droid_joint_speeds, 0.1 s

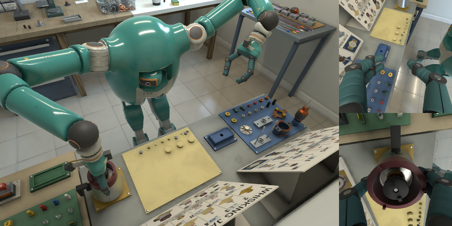R joints 123 91 -101 107 -77 77 42, 486 -347 81, 0 -1 -100, -100 6 0, 86, tips 0 -52 146, 12 52 147, -12 52 146. L joints 76 125 -39 127 -29 58 -143, 378 242 237, 16 -62 -76, -97 -26 1, 50, tips 0 34 146, 12 -33 147, -12 -33 147. Torso joints 388. Base. Camera 849 -295 709, -61 32 -72, 46 89 1

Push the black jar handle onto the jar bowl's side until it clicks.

[0.00, 0.01, 0.00, 0.01, 0.00, 0.01, 0.23, 0.44, 0.000, 0.000, 0.000, 0.000, 0.000, 0.000, 0.000, 0.000, 0.000, 0.01, 0.01, -0.01, 0.01, 0.01, 0.00, -0.01, 0.60, 0.000, 0.000, 0.000, 0.000, 0.000, 0.000, 0.000, 0.000, 0.000, 0.000, 0.000, 0.000, 0.00]
